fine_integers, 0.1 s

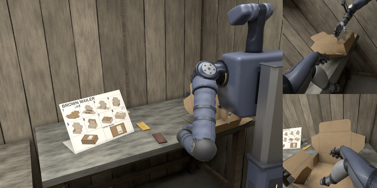R 425 -117 936, 0 75 -66, 95 21 25, 84, tips 15 -3 125, 21 97 125, 4 96 126, -13 97 122, -28 98 106. L 302 154 842, 47 -36 -80, -64 48 -60, 85, tips 15 3 124, 21 -97 125, 4 -97 125, -13 -97 122, -28 -97 106. Base. Camera -893 744 1522, 93 -22 -30, -24 -97 -4
42513,-11677,93594,-14479,-20285,-9234,8449,1532,-300,12453,2109,9674,12514,417,9625,12556,-1281,9706,12183,-2818,9762,10589,30224,15430,84211,-12300,24592,-8182,8487,1489,311,12426,2077,-9653,12542,388,-9697,12526,-1270,-9722,12184,-2774,-9738,10597,0,0,0

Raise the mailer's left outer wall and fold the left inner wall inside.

41561,-12253,93500,-15428,-21344,-7699,8437,1540,-290,12457,2102,9642,12590,420,9647,12556,-1278,9728,12181,-2798,9813,10565,30224,15427,84204,-12304,24593,-8185,8477,1496,301,12429,2071,-9719,12526,397,-9751,12516,-1266,-9740,12181,-2766,-9753,10603,-3,3,-2
